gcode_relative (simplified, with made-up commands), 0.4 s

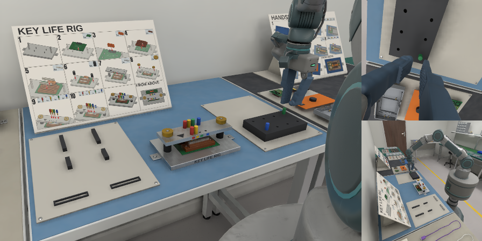R 652 -226 65, 0 0 -100, 93 36 0, 20. Base. Camera -105 198 396, 88 -11 -45, -12 -99 2

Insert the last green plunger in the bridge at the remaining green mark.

G91 G1 X0.3 Y1.9 Z0.3
